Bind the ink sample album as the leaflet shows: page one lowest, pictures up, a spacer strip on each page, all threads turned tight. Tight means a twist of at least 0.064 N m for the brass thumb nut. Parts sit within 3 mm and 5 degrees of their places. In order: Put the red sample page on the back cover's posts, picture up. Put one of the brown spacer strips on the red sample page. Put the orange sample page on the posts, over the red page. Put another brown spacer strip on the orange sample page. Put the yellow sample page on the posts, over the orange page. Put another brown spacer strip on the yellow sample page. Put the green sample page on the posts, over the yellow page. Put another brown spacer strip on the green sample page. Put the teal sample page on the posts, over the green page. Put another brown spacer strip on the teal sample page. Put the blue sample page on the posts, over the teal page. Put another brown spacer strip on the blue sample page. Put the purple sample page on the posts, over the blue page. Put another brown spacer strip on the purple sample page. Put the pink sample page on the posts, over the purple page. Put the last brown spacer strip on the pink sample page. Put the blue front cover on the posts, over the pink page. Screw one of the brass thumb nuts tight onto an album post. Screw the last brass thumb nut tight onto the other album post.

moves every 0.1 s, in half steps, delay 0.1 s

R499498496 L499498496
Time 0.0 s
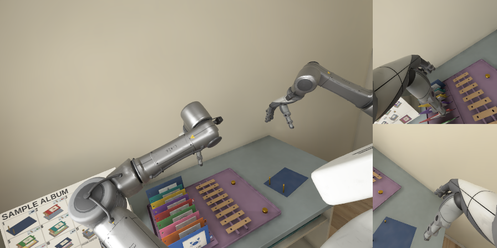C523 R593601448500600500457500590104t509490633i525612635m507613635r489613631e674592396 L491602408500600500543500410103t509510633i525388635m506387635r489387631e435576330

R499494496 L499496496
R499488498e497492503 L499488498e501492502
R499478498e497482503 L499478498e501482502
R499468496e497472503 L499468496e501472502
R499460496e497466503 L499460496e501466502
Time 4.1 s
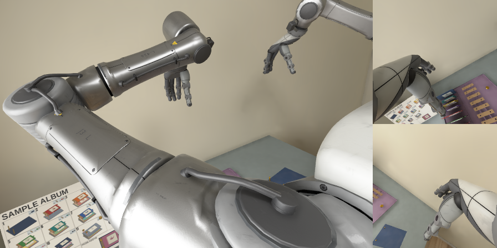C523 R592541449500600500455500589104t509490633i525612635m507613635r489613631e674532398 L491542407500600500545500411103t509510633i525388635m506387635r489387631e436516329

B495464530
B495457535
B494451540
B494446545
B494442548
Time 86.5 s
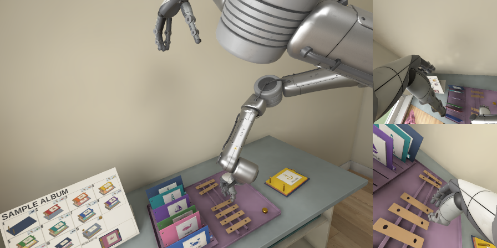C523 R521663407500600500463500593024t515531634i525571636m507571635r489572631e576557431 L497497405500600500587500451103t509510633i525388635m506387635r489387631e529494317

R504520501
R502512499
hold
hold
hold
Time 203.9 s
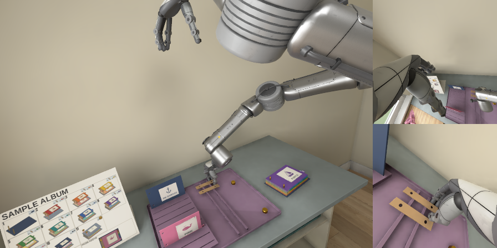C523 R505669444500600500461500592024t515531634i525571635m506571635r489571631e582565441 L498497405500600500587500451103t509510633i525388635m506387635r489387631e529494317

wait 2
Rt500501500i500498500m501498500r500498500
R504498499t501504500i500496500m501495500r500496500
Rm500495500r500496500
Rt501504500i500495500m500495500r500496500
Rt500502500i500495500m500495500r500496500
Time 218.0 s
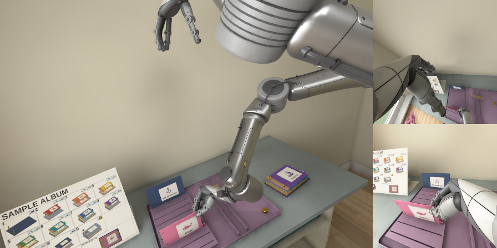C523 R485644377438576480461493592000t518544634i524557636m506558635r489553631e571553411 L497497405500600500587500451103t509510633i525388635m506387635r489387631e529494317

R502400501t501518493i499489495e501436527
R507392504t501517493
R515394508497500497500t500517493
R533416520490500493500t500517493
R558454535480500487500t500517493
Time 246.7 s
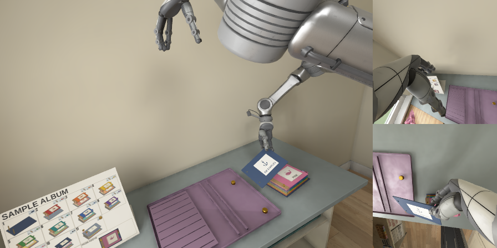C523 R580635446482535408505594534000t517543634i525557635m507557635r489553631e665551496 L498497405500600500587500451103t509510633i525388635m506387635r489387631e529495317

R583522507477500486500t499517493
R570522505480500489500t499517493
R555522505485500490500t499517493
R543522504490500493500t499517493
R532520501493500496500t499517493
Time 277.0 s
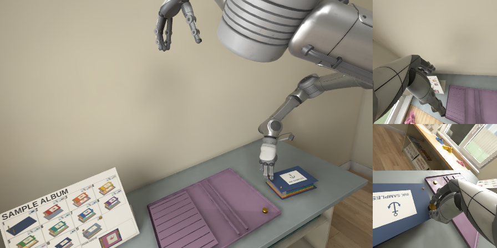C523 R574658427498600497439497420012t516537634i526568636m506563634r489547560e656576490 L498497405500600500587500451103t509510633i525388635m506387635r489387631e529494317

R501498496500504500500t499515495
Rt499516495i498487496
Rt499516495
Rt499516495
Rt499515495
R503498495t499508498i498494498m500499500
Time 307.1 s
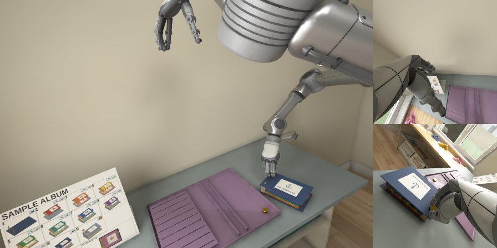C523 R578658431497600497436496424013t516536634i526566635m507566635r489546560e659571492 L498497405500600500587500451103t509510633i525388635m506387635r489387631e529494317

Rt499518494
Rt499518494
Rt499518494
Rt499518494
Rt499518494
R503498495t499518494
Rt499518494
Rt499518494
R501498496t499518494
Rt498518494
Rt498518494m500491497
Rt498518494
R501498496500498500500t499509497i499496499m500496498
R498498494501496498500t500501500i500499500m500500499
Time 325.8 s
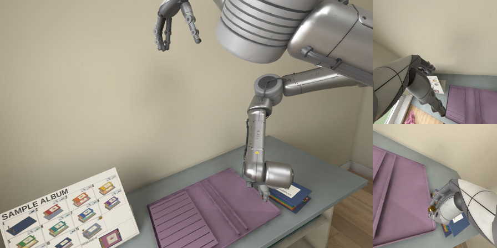C523 R555653395499600503511497599014t516533634i526564635m506563635r489547560e575554429 L497497404500600500587500451103t509510633i525388635m506387635r489387631e529494317

R519482551502442499500t499514496
R521482550500442500500t499514496
R520482548499440498500t499514496
R518482549501440498500t499514496
R519484551502442499500t498514496
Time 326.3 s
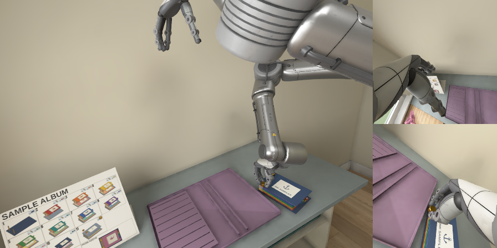C523 R559648408498600502457497590014t516533634i526564635m506563635r489547560e579539440 L498497405500600500587500451103t509510633i525388635m506387635r489387631e529494317

R519484551500442500500t498514496
R518484549500442500500t498514496
R517488545501446502500t498514496
R516500533500458500500t498514496
R510510522500472500500t498514496
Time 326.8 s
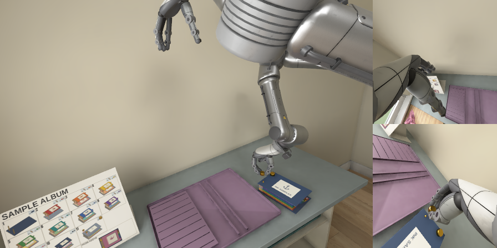C523 R563645421497600502418496557014t516533634i526564635m506563635r489547560e588526453 L498497405500600500587500451103t509510633i525388635m506387635r489387631e529494317

R505516511500486500500t498514496
R503516503t498514496
R502508499t497514496
Rt497514496m501495498
Rt497514496
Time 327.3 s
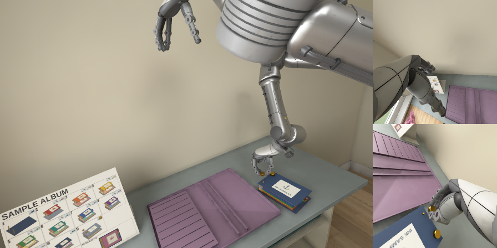C523 R563649423497600502413497549014t516533634i526564635m506563635r489547560e591527457 L497497405500600500587500451103t509510633i525388635m506387635r489387631e529494317

Rt497514496
Rt497514496
Rt497514496
R501500498t497514496
Rt497514496m499494498
Rt497514496
Rt497514496
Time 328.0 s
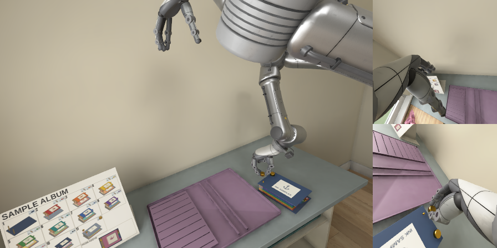C523 R563649423497600502413497549014t516533634i526564635m507564635r489547560e591527457 L498497405500600500587500451103t509510633i525388635m506387635r489387631e529494317

Rt497514496
Rt497514496
R501502498t497514496
R501508496501500502500t497514496
R502516493501500504500t496514496
R504522491t496514496
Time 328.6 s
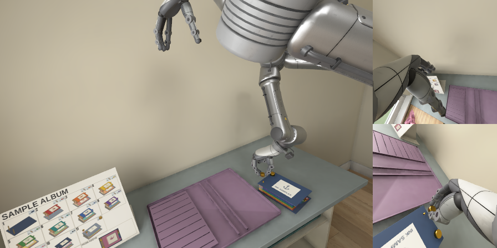C523 R563650423497600502413496549014t516533634i526564635m507564635r489547560e590529456 L498497405500600500587500451103t509510633i525388635m506387635r489387631e529494317

R504524491503500503500t496514496
R502522493t496514496e488528489
R501516496t496514496e491514492
R501512498t496513496
R504508499t496513496
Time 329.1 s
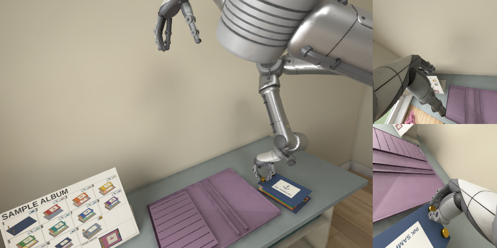C523 R563656421495600503413494549014t516533634i526564635m507564635r489547560e588536454 L498497405500600500587500451103t509510633i525388635m506387635r489387631e529494317

R502504499t496513496
R502502499t496513496m500494497
Rt496513496
Rt496514496
Rt496513496
Rt496513496
Rt495513496
R502500499500510500500t495513496
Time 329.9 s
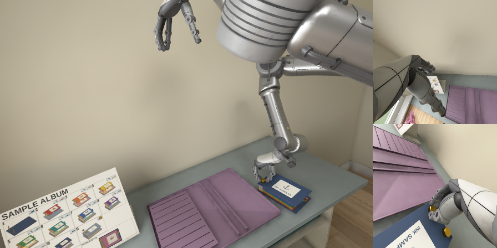C523 R564657421495600503413494549014t516533634i526564635m507564635r489547560e588537454 L498497405500600500587500451103t509510633i525388635m506387635r489387631e529494317

R502500499500528500500t495513496
R503498497500550500500t495513496
R503500497500570500500t495514496
R501500498500582500500t495513496
R501500498500586500500t495513496
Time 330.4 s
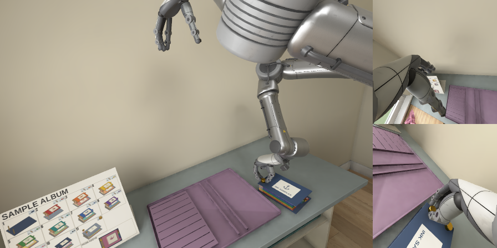C523 R564657421496600504434494575014t516533634i526564635m507564635r489547560e586542453 L498497405500600500587500451103t509510633i525388635m506387635r489387631e529494317

R501500498500588500500t495513496
R501500498500588500500t495513496
R501500498500588500500t495513496
R502500499500588500500t495513496
R502500499500588500500t495513496
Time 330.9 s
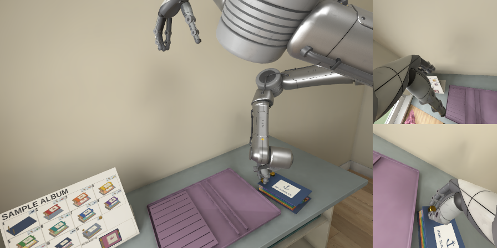C523 R564657421500600506509494599014t516533634i526564635m507564635r489547560e586555452 L498497405500600500587500451103t509510633i525388635m506387635r489387631e529494317

R500500500500588500500t495513496
R500500500498588501500t495513496
R502500499498588501500t495513496
R502500499498588501500t495513496
R502500499500588500500t495513496i498493497
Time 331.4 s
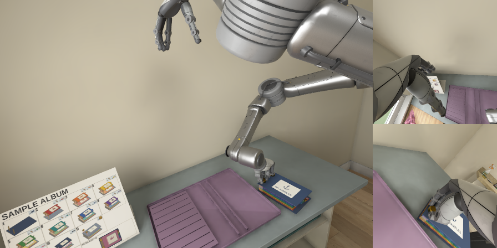C523 R564657421504600504579494561014t516533634i526564635m507564635r489547560e590566454 L498497405500600500587500451103t509510633i525388635m506387635r489387631e529494317

R502500501500588500500t495513496
R502500501499588502500t495513496
R501498502499586502500t495513496
R502498499498584501500t495513496
R502498499498584501500t495513496
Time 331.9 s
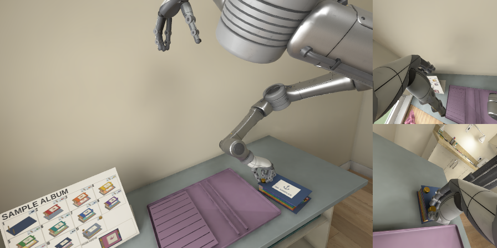C523 R564657421506600499599494485014t516533634i525564635m507564635r489547560e599574462 L498497405500600500587500451103t509510633i525388635m506387635r489387631e529494317

R502498501501582502500t495514496i499493498
R502498501501580502500t495514496
R502498499499578502500t495513496e562512541
R502500499499576502500t495513496
R502498499499576502500t495513496
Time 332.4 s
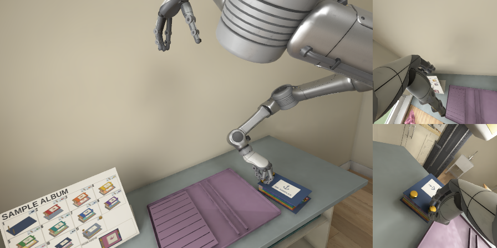C523 R564657421504600496561495421014t516533634i526563635m507564635r489547560e614579473 L498497405500600500587500451103t509510633i525388635m506387635r489387631e529494317

R502498499499574502500t495513496
R502498499499570502500t495513496
R504498499499568502500t495513496
R504498499499564502500t495513496
R503498497499558502500t495513496
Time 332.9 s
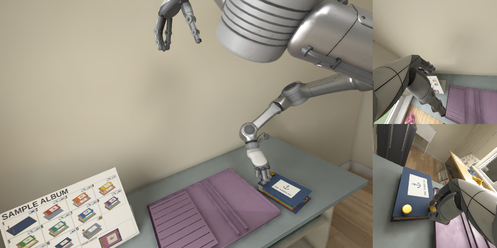C523 R563657421500600495499495400014t516533634i526563635m507564635r489547560e632581483 L498497405500600500587500451103t509510633i525388635m506387635r489387631e529494317

R501498498499554502500t495513496
R501500498501550502500t495514496
R503500497501544502500t495514496
R501498498501536502500t495513496
R501500498501528502500t495513496
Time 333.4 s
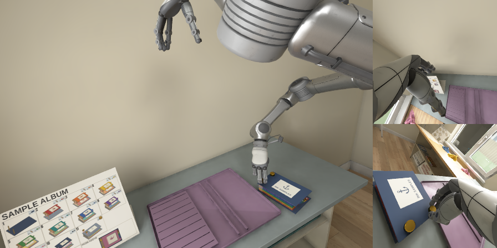C523 R563657421497600495452494412014t516533634i526563635m507564635r489547560e642577487 L498497405500600500587500451103t509510633i525388635m506387635r489387631e529494317

R501500498501516502500t495513496
R501498498500506500500t495513496
Rt495513496
Rt495513496
Rt495513496
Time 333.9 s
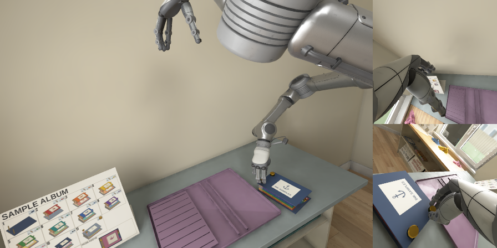C523 R563657421496600495440494420014t516533634i526563635m507563635r489547560e643575488 L498497405500600500587500451103t509510633i525388635m506387635r489387631e529494317

R503500497t498507498i499496499m500497499
R504500499504496499500t500501500i500499500m500499500
R502500499505490496500t500499500i500501500m500501500
R501500498503484497500
R501500498500474500500t500499500i500501500m500501500
R501498498500464500500t500499500m500501500
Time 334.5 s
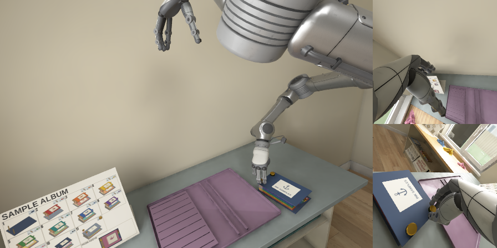C523 R564657421498600497448497415017t515532634i526565635m507565635r489547560e642575488 L498497405500600500587500451103t509510633i525388635m506387635r489387631e529494317

R501498498500456500500t499495500i500505500m500505500
R499498498500450500500t499496500i500506500m500508500r500498505
R501498498500444500500t500498500m500506500
R499496498502440499500t500501500m500502500r500499506
R499498498502436499500r500499506
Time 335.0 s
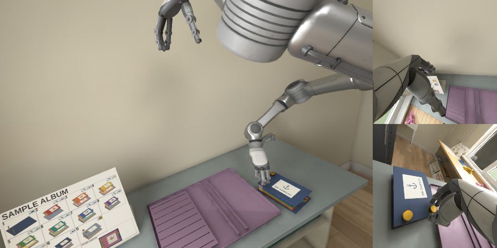C523 R564657422499600496491496401028t515528634i526572636m507573635r489545565e636580484 L498497405500600500587500451103t509510633i525388635m506387635r489387631e529494317

R499498496502432499500r500499505
R499498496502430499500r500499503
R499498498502428499500r500499502
R499498498502424499500
R499498498504422499500
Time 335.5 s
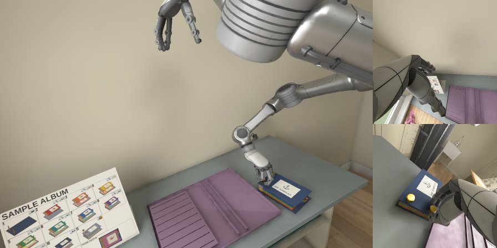C523 R564657422501600496552496415027t515529634i526572636m507572635r489543571e620580477 L498497405500600500587500451103t509510633i525388635m506387635r489387631e529494317

R499498498504420499500
R499498498504418499500
R501498498504418499500
R501498498504416499500
R501498498504414499500
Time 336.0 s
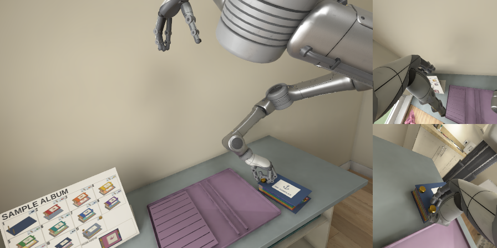C523 R564658421503600498596497473027t515529634i526572636m507572635r489543571e603575466 L498497405500600500587500451103t509510633i525388635m506387635r489387631e529494317

R501498498504412501500
R501498498502410501500
R501498498502410501500
R502498499502410501500
R502498499502410501500
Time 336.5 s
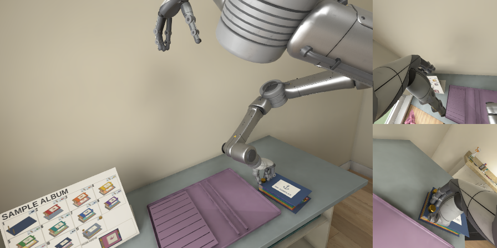C523 R564658421503600501586497551027t515529634i526572636m507572635r489543571e592568457 L498497405500600500587500451103t509510633i525388635m506387635r489387631e529494317

R502498499502410499500
R501498498502412499500
R502498499502412501500
R504498499502412501500
R504498499502412501500
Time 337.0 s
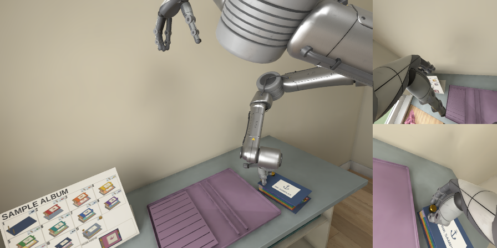C523 R563658421500600503520497598027t515529634i526572636m507572635r489543571e587557453 L498497405500600500587500451103t509510633i525388635m506387635r489387631e529494317

R504498499500412500500
R504496499500412500500
R504496499500412500500
R504498501500414500500e507452510
R502498501500416500500
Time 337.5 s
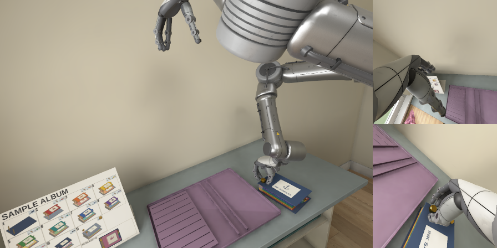C523 R564658421498600503441496581027t515529634i526572636m507572635r489543571e587545454 L498497405500600500587500451103t509510633i525388635m506387635r489387631e529494317

R502498501500426500500
R502498501500440500500
R502498499498460501500
hold
hold
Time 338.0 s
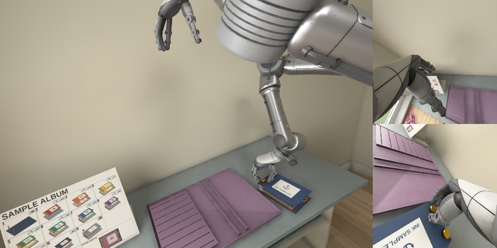C523 R564658421497600502408497538027t515529634i526572636m507572635r489543571e589536457 L498497405500600500587500451103t509510633i525388635m506387635r489387631e529494317

R500498500501500502500
hold
hold
R502500499500504500500t501504500i500496500m500497500
R502500501498506501500t501505500i500494500m500495500
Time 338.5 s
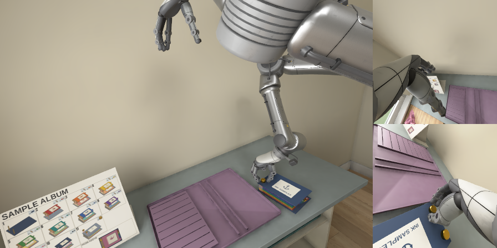C523 R564658421496600502408496538027t515529634i526572636m507572635r489543571e590536457 L498497405500600500587500451103t509510633i525388635m506387635r489387631e529494317

Rt501505500i499494500m500495500
R502498499500502500500t501504500i499496500m500495500e496498495
Rt500504499i499498499m500499499e493496491
R502498499500506500500t501511497i499495498m500497498r500500497
R502498499500522500500t502518494i499491497m500494497
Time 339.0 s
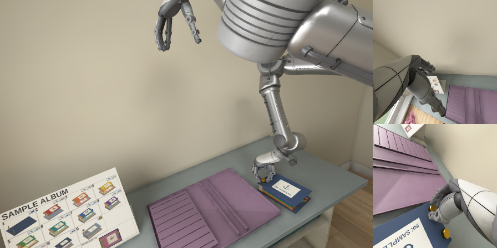C523 R564658421496600501409496541016t516533634i525566635m507567635r489543571e589536457 L498497405500600500587500451103t509510633i525388635m506387635r489387631e529494317

R501498498500540500500t501518494i499491497m499493497r500500497
R501498498500560500500t501519494i498489497m499492497r500500497
R501498498500576500500t501518494r500500497
R501498498500586500500t501518494r500500497
R501498498499590498500t501518494i498489496r500501497
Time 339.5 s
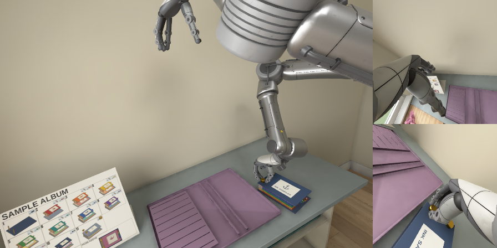C523 R564658422497600502440496580013t516536634i526565636m506565634r489543566e588542455 L498497405500600500587500451103t509510633i525388635m506387635r489387631e529494317

R501498498499592498500t501518494r500501497
R501498498502590499500t501518494r500501497
R501498498502590499500t501518494
R499498498500590500500t501518494r500501498
R500498500498590501500t501518494
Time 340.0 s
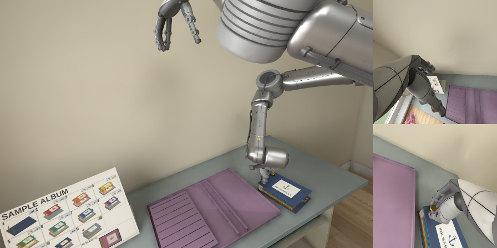C523 R564658421500600504520496598013t516535634i526565636m506565634r489545561e587555453 L497497405500600500587500451103t509510633i525388635m506387635r489387631e529494317

R501498502498588501500t500518494r500502499
R502498501500588500500t500518494
R502498501500588500500t500518493
R500498500500588500500t500518493
R501498502498590501500t500518494
